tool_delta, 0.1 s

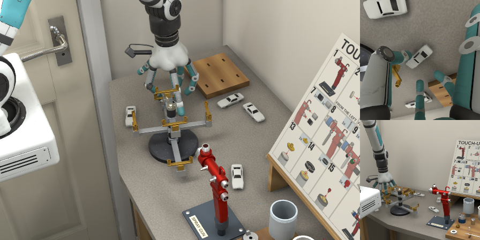R -64 981 1236, 3 100 -5, 86 0 50, 60, tips 0 -38 146, 111 -36 131, 23 31 146, -22 31 147, -110 -35 132. Base. Camera 1030, -3 66 75, 100 4 0

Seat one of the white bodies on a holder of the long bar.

R501500510500500500501t500500500i502499498m500500500r500500500l496499496 B500500500
